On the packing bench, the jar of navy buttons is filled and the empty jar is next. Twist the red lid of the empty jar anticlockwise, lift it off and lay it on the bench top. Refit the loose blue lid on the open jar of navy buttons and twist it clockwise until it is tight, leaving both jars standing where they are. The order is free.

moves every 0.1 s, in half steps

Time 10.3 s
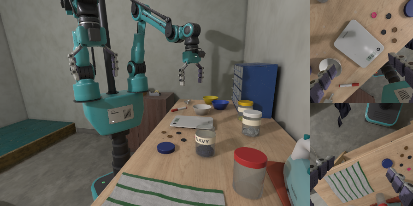C514 R448510390500600500584500555116e399421482 L545529456500600500417500445116e482422528

R499496502 L499496502
hold
Re501510498 Le498510500
R499496502e500522502 Le495520505
Re499534504 L498496500e492530508
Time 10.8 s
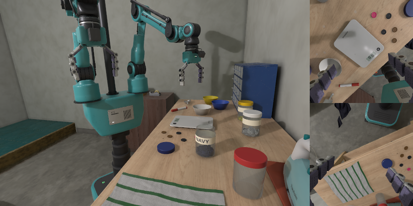C514 R448509390500600500584500555116e399422482 L545529456500600500417500445116e481424528

Re497538505 Le490536511
Re497540505 Le490538511
Re499538502 Le492536510
R499498502e499532502 L499498502e494530508
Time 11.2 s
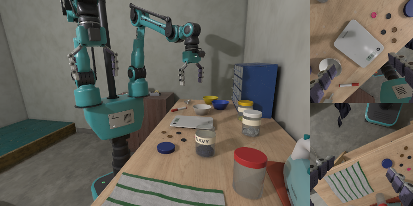C514 R448509390500600500584500555116e399429483 L544529456500600500417500445116e479430531

Re500522500 Le497522503
hold
hold
hold
R505504497500504500484 L500500490498502499472
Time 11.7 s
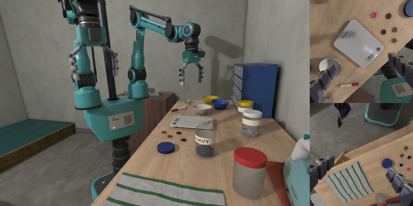C514 R448509390500600500584500555116e398432484 L545529456500600500417500445116e478432532

R517512492500510500500 L500502473
R534524486502518501500 L501506444495506497500
R548534478504528501500 L503510417493508496500
R563546471507542502500 L505512390486512493500
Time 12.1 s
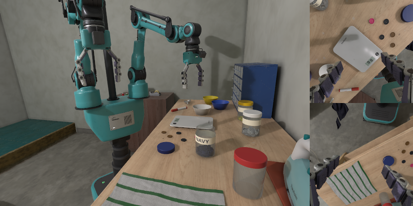C514 R452512388499600501587500549100e402433479 L545530450501600498415500447093e481434527

R574554466511556504500 L504514371481516490500
R576556467517564504500 L505516359476520487500
R576556467521568503500 L504516355474524488500
R573552468525570502500 L503516351472524488500
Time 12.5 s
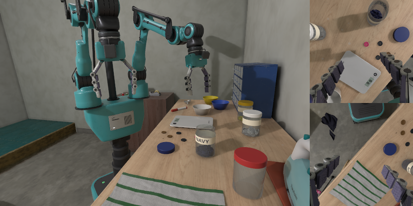C514 R467523381499599511599500512100e412440464 L546534423507599486410500457088e485438517

R569550471527570500500 L504516353471526489500
R564546474528568495500 L505516351468526487500
R562544475529568491500 L505514351467528489500
R560540475530566487500 L504514353465528492500
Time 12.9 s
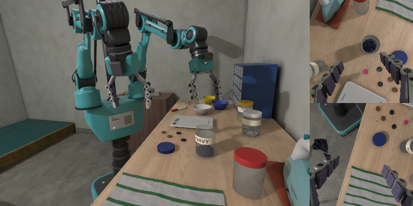C514 R479532376508596526595500470100e420450450 L547537397509594468404500472088e490445505

R560540475531566484500 L504514353465526492500
R560538475530566480500 L506516353468526493500
R560538475529566477500 L508516354470524495500
R560536475526564473500 L515518357472522496500
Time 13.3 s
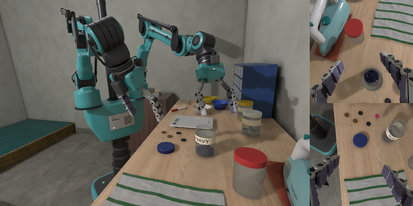C514 R490540371531588536575501434100e421459440 L548541370506586450401500488088e495456492

R559536473526564469500 L522522361473520498500
R559536473523564466500 L528522376479516497500
R559536473520564462500 L531522398483510498500
R559536473515564461500 L526516428489506498500
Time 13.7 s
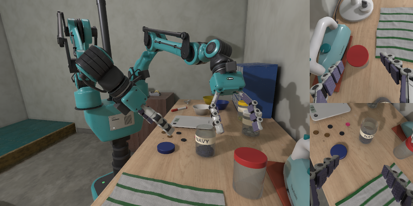C514 R501548366560574530545501411100e420462436 L552545347501580439400500498088e501474479

R559536473513562458500 L520510456
R561538471508562457500 L513504478
R564540468504562456500
R568542465499562455500
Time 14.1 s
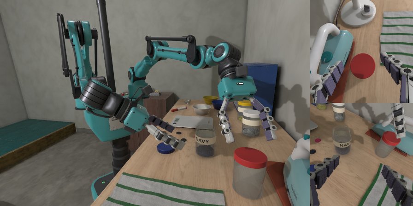C514 R512555361584554507508500400100e421465434 L554547341500578438400500500088e504484475

R570542465496560456500
R574546464492558457500
R575548461490554459500
R574544464490544467500
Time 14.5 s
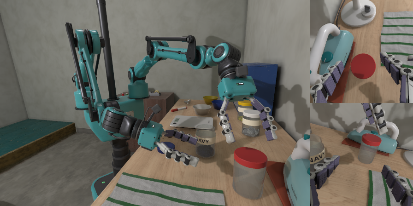C514 R525564354592530475474500404100e430476431 L555547341501578437400500499088e504484475

R566536468491530478500
R554522477493518489500
R539512484
R521502493
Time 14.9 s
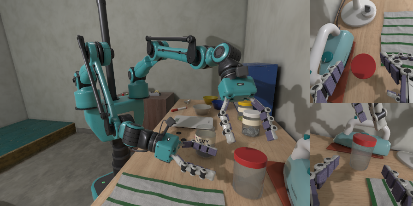C514 R535570348590520461461500408100e438487430 L555547341501578437400500499088e504484475

hold
hold
R500496500
hold
hold
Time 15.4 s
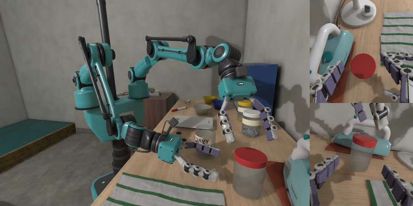C514 R537570348590520461460500408100e439487430 L555547341501578437400500499088e504484475

R499496502
L499494502
R497492505 L497492503
hold
R499494502
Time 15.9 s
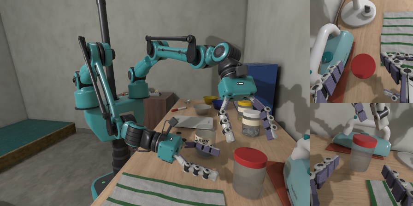C514 R537569348590520461460500408100e439487430 L555547341501578437400500499088e504484475

hold
hold
R512500497 L500508502
R524502490 L500522502
R551508480 L500540502
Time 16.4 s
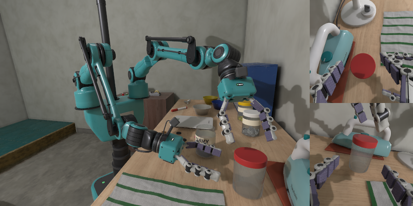C514 R538570347590520461460500408100e439488430 L555548341501578437400500499088e504484475

R569512471 L502550501
R576514467 L500546502
R573512470 L500536502
R554508477 L499518502
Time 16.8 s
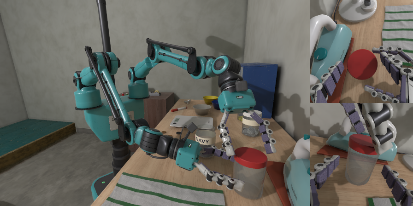C514 R551573342590520461460500408100e444498430 L555557341501578437400500499088e504487474

R538504487500500500460 L499506502500500500460
R519500493500500500460 L499498502500500500460
R508498500500500500460 L499496502500500500460
R502496500500500498460 L499496502500500500460
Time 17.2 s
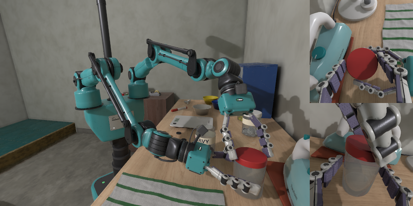C514 R556574339590520461461500408076e445503430 L555558341501578437400500499075e504488474

R500496502500500498460 L499496502500500500490
R498496500500500500490 L497496503500500500490
R498496500500500500490 L497496503500500500490
R498496500500500500490 L497496503500496502500
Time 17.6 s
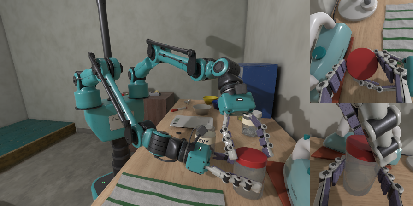C514 R556574340590520462461500408068e445503430 L555558341501578437400500499075e504488474

L499494502500490500500
L499494502500482500500
L499492502500474500500
L499490502500464500500
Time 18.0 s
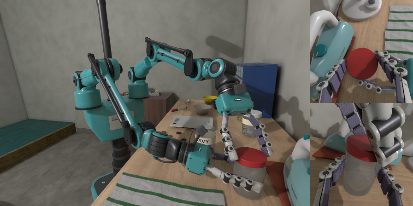C514 R556574340591520464463500407068e445504430 L555558341507578437400501490075e503486474

L499490502500454502500
L499490502500446500500
L497490503500442500500
L499490502500440500500
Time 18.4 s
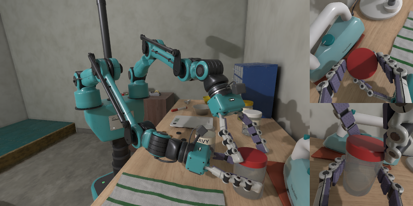C514 R556574339590519462461500408068e445503430 L555557341525578443408500460073e498482473

L499490502498442500500
L498488500498448500500
L499484502500450498500
L497478503500462500500
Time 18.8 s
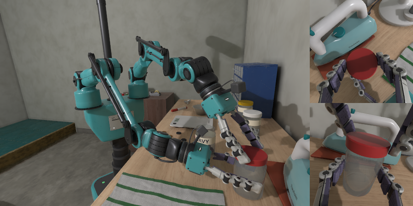C514 R556574339590520461461500408068e445503430 L555556341542578453425500434073e493484470

L499474502500474500500
L499474502500486500500
L499478502
L499484504
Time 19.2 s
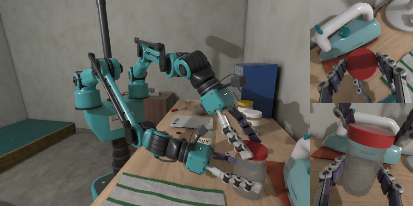C514 R556574339590520461461500408068e446503430 L554552341545578457431500428073e491486469

hold
L500494502
hold
hold
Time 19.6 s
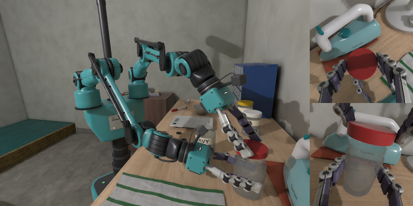C514 R556574339590520461461500408068e445503430 L554551341545578457431500428073e491485469

R500496502500500500532
hold
hold
hold
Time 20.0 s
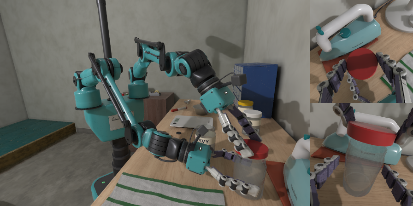C514 R556574339590520461461500408100e446503430 L555551341545578457431500428073e491485469

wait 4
R497496503 L497496505
R487494507 L495498512
R474492512 L487498524
R451486520 L478498544
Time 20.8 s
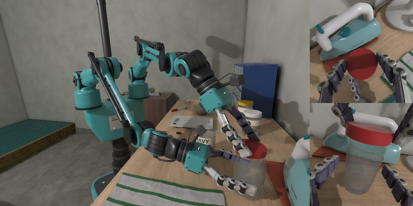C514 R554574340590520461461500408100e445501430 L554552342546578456431500428073e491483470

R428480525 L466498566500502500500
R401476515 L453498589500506500500
R385474499 L443500604500510502500
R386476480 L426502604502512501500
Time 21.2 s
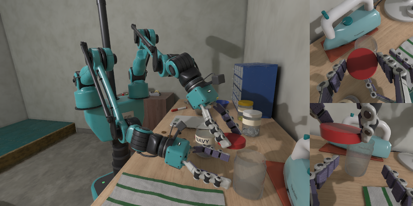C514 R539570343590520461460500408100e439491429 L547552356544577454428500430073e487466479

R400480470 L410502596502514501500
R428486472 L391504576502514501500
R450490479 L378506558502516501500
L377518544502516501500
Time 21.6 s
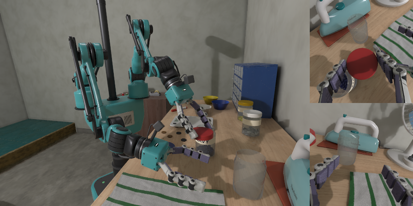C514 R525568339590520462461500408100e432487426 L532553369541577451423500436073e480453489

R489494496 L387538535502516501500
L422570525500514502500
R500496502 L458598512500512502500
L484602504500510502500
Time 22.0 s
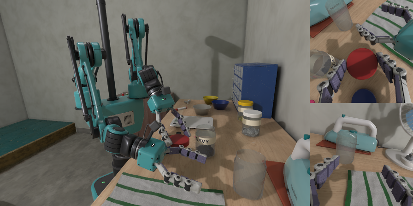C514 R523568338590520462461500408100e431487426 L514564375536577448417500444073e476454488

L496590501
L499564502
L499544504
L499530504
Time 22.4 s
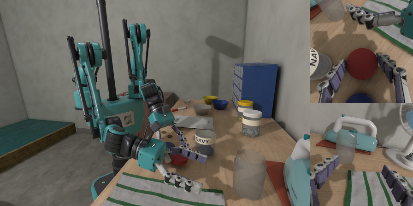C514 R523568337590520461461500408100e431487426 L513578375534578447416500446073e478461481

L501522504500500500515
L500512502
hold
hold
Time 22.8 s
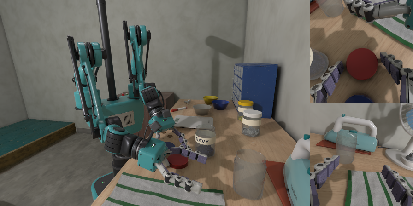C514 R523568337590520461461500408100e431487426 L513581375534578447416500446088e478463479

hold
hold
L500494502
L500486502
L499474504500498500500
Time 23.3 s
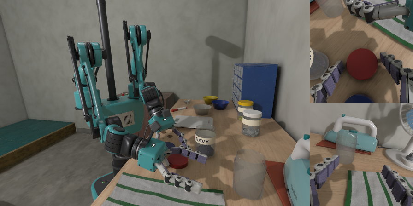C514 R523568337590520461461500408100e431487426 L513580375534578447416500446088e478463479

L496462511505486503500
L494456520508470506500
L493460524511452510500
L492470529513440513500
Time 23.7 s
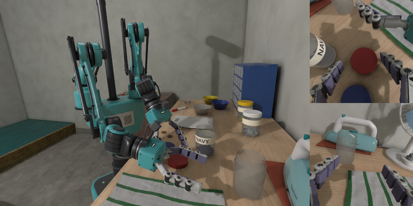C514 R523568338590520461461500408100e431487426 L512575378538581456425499434088e475459482

L492478529514432515500
L493484530512430518500
L492486529510428518500
L492488529509430520500
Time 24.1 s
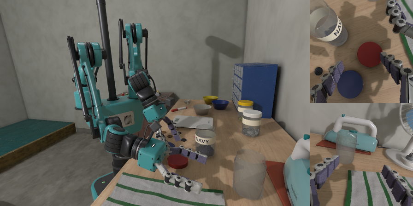C514 R523568337590520461461500408100e431487426 L511572383543589483464500407088e473460481

L490488527507430521500
L492490529503430522500
L492490527501430522500
L492490527499430523500
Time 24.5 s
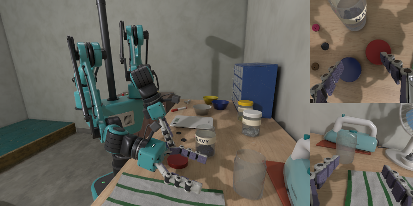C514 R523568337590520461461500408100e431487426 L509570387534594502507500400088e474463479

L492490525495430524500
L492492525493430522500
L490492527491430521500
L490490527491430521500
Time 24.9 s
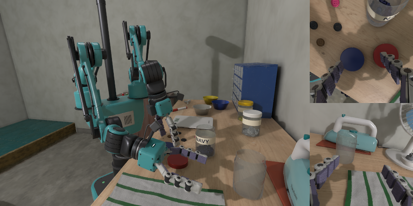C514 R523568337590520461461500408100e431487426 L507569391518598509548500412088e478463479

L488490528486430520500
L489492529486430518500
L489498529485432516500
L490504527484440512500
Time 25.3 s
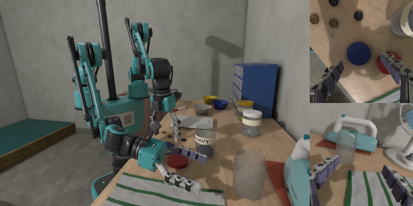C514 R523568338590520461461500408100e431487426 L505569396504600505580500440088e480459483

L494508520488452509500
L496510511491468506500
L499506504495482503500
hold
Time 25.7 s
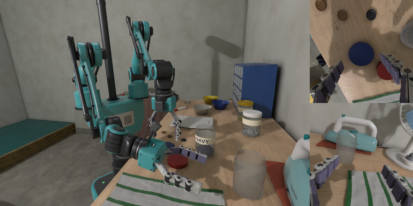C514 R523568337590520461461500408100e431487426 L505571398500600500590500457088e481457486

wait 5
L500498502
hold
hold
L501508504
L500522502
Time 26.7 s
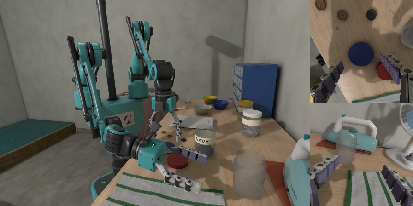C514 R523568338590520461461500408100e431487426 L505571398500600500590500457088e481457485

L500538502
L500548502
L500544502
L500534502500500500460
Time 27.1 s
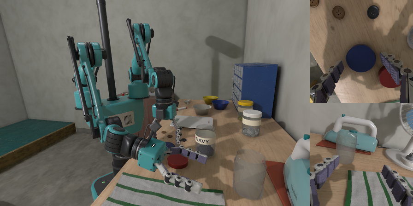C514 R523568337590520461461500408100e431487426 L505579398500600500590500457088e482461482

L500518502500500500460
L499506502500500500460
L499498502500500500460
L500496502500500500490
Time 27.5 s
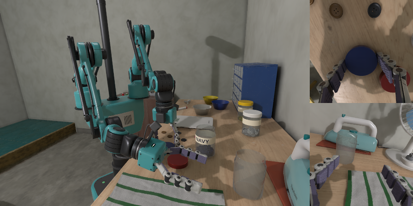C514 R523568338590520461461500408100e431487426 L505582398500600500590500457073e483462481

L500486502500500500490
L502472501500500500490
R497496513500496500500 L506448501
R495496530500492500500 L514426499
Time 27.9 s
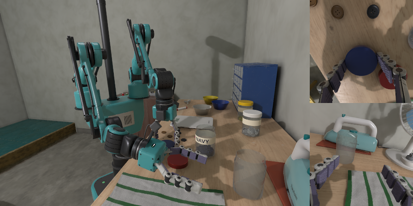C514 R523568338590520462461500408100e431487426 L505578397500600500590500457073e482460482

R490496554500482500500 L528400495
R488496577500470500500 L541380490
R483498601500454500500 L556370487
R481498620500440500500 L570376481
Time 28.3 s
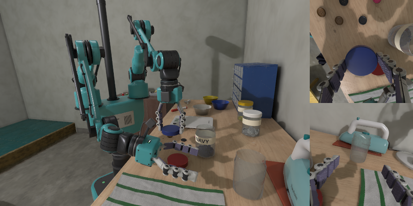C514 R521568350595520477476500403100e429485425 L512559396500600501590501457073e483455488

R480498630500432500500 L594412473
R480498632500430500500 L616454468
R490502622500440500500 L622494467
R506504603500454500500 L608518472
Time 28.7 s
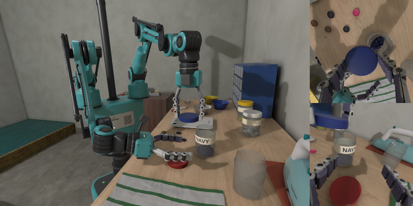C514 R518568372597520514514500401100e427485424 L530548390499600501590501457073e490460486

R520504573500472500500 L579524479
R525502543 L553520487
R519500520 L527510493
hold
